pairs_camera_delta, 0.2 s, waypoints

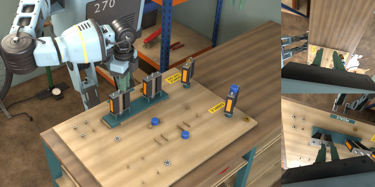R -55 -27 1246, 0 77 64, 41 -58 71, 15. L 349 -325 1313, 0 77 64, 62 50 -60, 32. Base. Camera 1762, 0 -77 -64

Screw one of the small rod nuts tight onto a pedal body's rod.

R: position x=+0 y=+3 z=+3 rotation rx=-0.1 ry=-17.0 rz=-14.7 | L: position x=+0 y=+0 z=+0 | base forward=+0 left=+0 turn_left=+0.0
